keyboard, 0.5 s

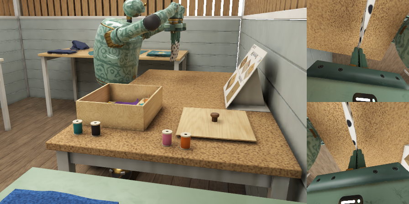R 130 152 1858, 1 100 -2, 97 -1 -25, 2. L 175 151 2030, 1 100 0, -97 1 24, 2. Base. Camera 1202, 0 29 96, 100 0 0

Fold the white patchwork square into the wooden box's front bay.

R> a2 w1 x1 L> a2 r1 w1 x1
